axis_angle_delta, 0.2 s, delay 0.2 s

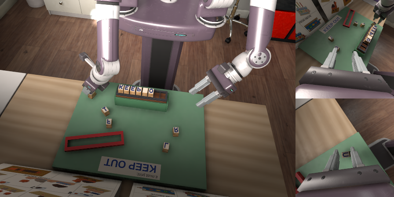R 384 -271 78, -20 -48 -86, -93 37 1, 37. L 443 144 181, 31 -66 -69, -90 -43 0, 48. Base. Camera 899 -1 765, -59 -3 -81, -13 99 5

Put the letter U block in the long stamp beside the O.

right position: 0.1 0.0 -2.1; rotation: -0.54 -0.42 -0.73 0.7
left position: 0.0 0.0 0.0
base: 0.0 0.0 0.0
